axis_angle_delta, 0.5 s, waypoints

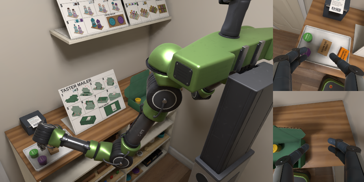R 692 -381 1013, 57 10 -82, 18 -98 0, 49, tips 0 -34 146, 12 33 147, -12 33 146. L 506 560 984, 48 17 -86, 34 -94 1, 58, tips 0 38 145, 12 -37 146, -12 -37 147. Base. Camera -342 670 1845, 65 -51 -56, -58 -81 6

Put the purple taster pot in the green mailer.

right position: 0.0 0.0 0.0; gripper: 5.0; index: 0.0 0.0 0.0; middle: 0.0 0.0 0.0
left position: -1.1 6.0 -3.8; rotation: 0.41 0.49 0.77 1.3; gripper: 5.8; thumb: 0.0 0.0 0.0; index: 0.0 0.0 0.0; middle: 0.0 0.0 0.0
base: 0.0 0.0 0.0
